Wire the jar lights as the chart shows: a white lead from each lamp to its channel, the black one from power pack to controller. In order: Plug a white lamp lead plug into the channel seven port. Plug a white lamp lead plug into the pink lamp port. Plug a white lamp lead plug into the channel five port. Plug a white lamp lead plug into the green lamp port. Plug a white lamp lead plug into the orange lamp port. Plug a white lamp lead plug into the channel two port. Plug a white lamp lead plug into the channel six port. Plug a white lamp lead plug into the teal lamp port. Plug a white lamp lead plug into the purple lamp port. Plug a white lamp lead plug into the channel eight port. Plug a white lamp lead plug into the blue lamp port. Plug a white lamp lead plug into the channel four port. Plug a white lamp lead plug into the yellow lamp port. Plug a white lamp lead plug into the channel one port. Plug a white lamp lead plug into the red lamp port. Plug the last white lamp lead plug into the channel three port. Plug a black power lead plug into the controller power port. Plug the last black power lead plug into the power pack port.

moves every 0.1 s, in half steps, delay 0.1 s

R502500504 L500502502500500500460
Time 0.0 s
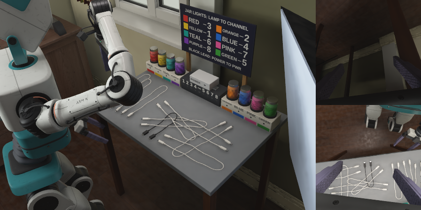C539 R446667497500600500453500588128e465633433 L406791553569571511474510596127e289721531

R500500500 L492508501500500504460
L480520499497502512460
L460526497495504520460
L442528504494506528460
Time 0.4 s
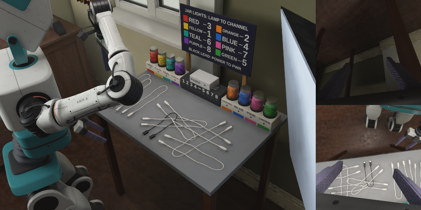C539 R446667497500600500453500588128e465633433 L401795553563577509474510596085e288721532

R500500500 L426518521496508532460
L419504540497508534460
L424488557500508530469
L437472572504508522500
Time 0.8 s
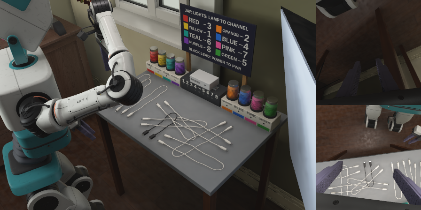C539 R446667497500600500453500588128e465633433 L384796561544590504478506597027e283718545

L452460581507508515500
L468452584507508511500
L480448587507508509500
L488446587510508507500e497472568
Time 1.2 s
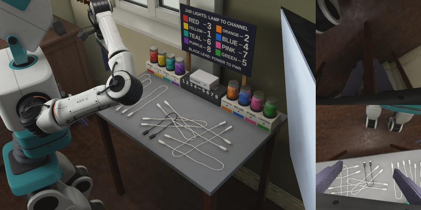C539 R446667497500600500453500588128e465633433 L376785579536593506484499599027e279711562

L494446586510508505500e501474562
L500444584510508505500e507472565
L508440585510510505500e515472567
L514438583510510505500
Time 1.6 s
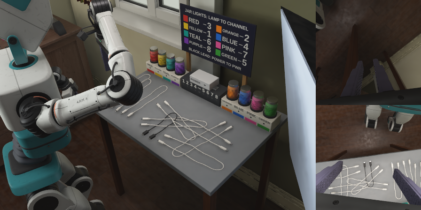C539 R446667497500600500453500588128e465633433 L376772598533594511491492599027e280704576

L520440580510510505500
L526438576510510505500
L535436573510510505500
L543436569510512503500
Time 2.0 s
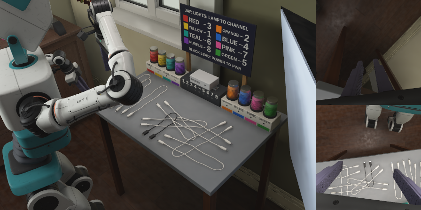C539 R446667497500600500453500588128e465633433 L380760613531594514498486599027e284700587

L550436562510512503500
L556438556510512503500
L561440549510512501500
L559444538510512501500
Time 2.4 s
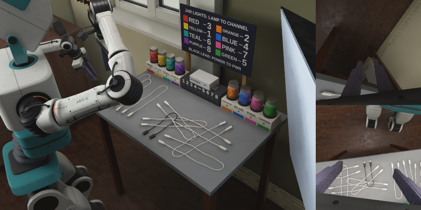C539 R446667497500600500453500588128e465633433 L391746627530594518508479597027e295691604

L556450530508512501500
L550454526508512499500
L549458520506510498500
L537472511504508498500
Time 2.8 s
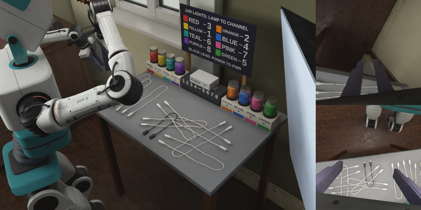C539 R446667497500600500453500588128e465633433 L404735634531593521518473595027e309682614

L522484506
L508492503502502498500
hold
L500500500
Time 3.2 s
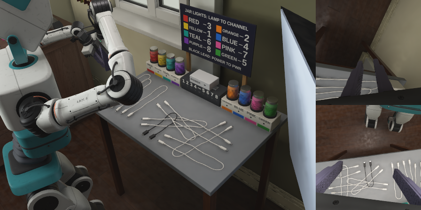C539 R446667497500600500453500588128e465633433 L407732635532592522520471594027e311684615

hold
hold
B500500496
B500500489
B501500480
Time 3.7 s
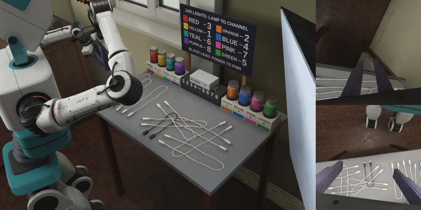C539 R446667497500600500454500589128e465633433 L407732634532592522520471594027e312684615

B501500472
L502500498 B501500464
R500500498 L502500498 B501500457
B502500450
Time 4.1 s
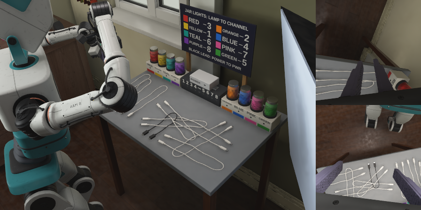C539 R447667490500600500461500592128e460633424 L420732630534592519527471592027e323684618

B502500443
L502500500 B502500437
B502500432
L500500498 B502500428
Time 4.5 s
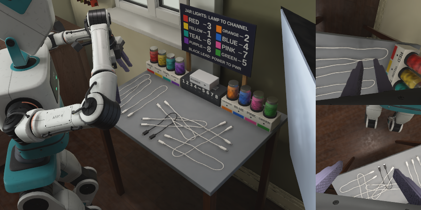C539 R447667474500600500477500597128e449633406 L445732616537592513543471586027e347684621

B502500425
B502499422
B502499420
R500500498 B502500419
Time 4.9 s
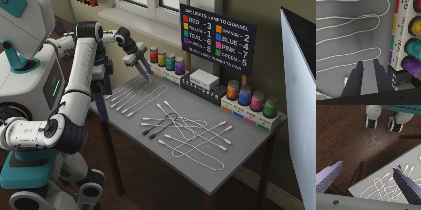C539 R442667453500600500500500600128e429633387 L473733592538592504561471574027e380684619

B503500420
B503500421
B502500422
B502500425
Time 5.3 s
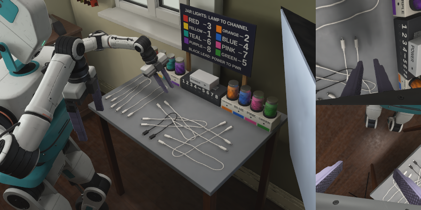C539 R431667430500600500528500596128e397633369 L499733555538592493579471554027e421684605

B502500429
B502500433
B502500438
B502500444
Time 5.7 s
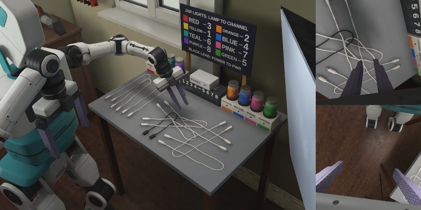C539 R418667415500600500548500588128e372633363 L511733523536592485589471535027e445684589

B501500451
B501500458
R500500502 L500500502 B501500465
B501500473
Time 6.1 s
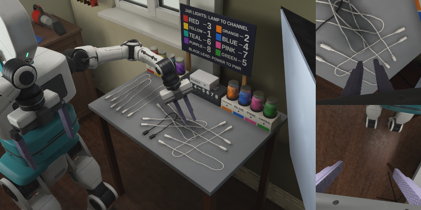C539 R408667406500600500560500580128e356633362 L516732500533592480593471522027e458684576

B501500481
L500500502 B500500490
R502500500 B503500497
B514500500
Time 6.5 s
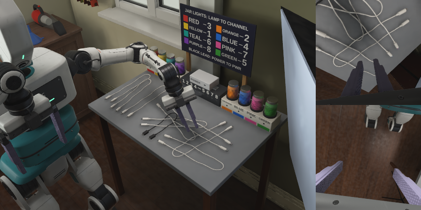C539 R404667404500600500564500577128e352633362 L516733492532592479594471517027e462684573

L502500500 B529500500
B542500500
B551500500
B555500500
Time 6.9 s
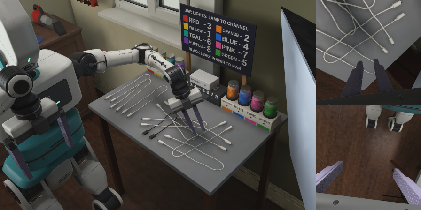C539 R415667395500600500564500577128e365633351 L527732483532592478594471518027e475683562

R500500500 B553500500
B545500500
B533500500
B518500500
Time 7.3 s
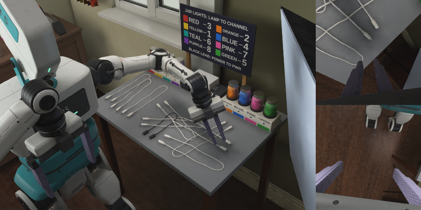C539 R431667382500600500564500577128e378633340 L543733470532592479594471517027e488684551

B504500502
B499500507
B500500515
B503500523
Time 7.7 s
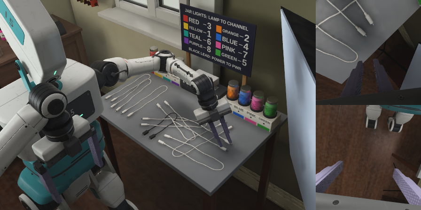C539 R435667380500600500563500578128e385633337 L546732470533592479594471519027e489684551

L502502500 B505500531
R502500502 L500500502 B506500539
B507500546
B507500552
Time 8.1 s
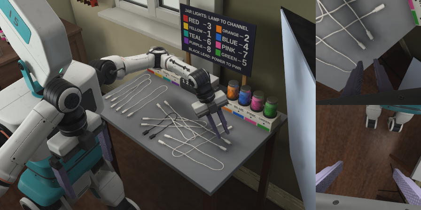C539 R443667383500600500556500583128e396633336 L546732483534592482592471527027e483683557

L500500502 B508500558
B509501564
B509501568
B509501572
